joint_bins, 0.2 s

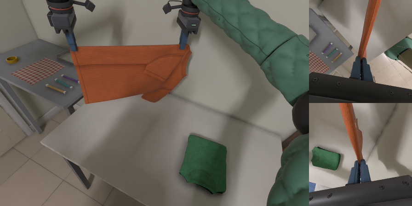R joints 106 19 -88 68 -79 99 -73, 932 -22 414, 3 2 -100, 84 54 3, 4. L joints 128 57 -110 109 110 -95 -8, 703 333 413, 3 2 -100, -84 -54 -3, 4. Torso joints 588. Base. Camera 287 -124 711, 67 20 -71, 37 -93 9

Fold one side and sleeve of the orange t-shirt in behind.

129 131 128 131 128 127 144 8 124 123 129 115 124 129 103 8 127 128 128 128
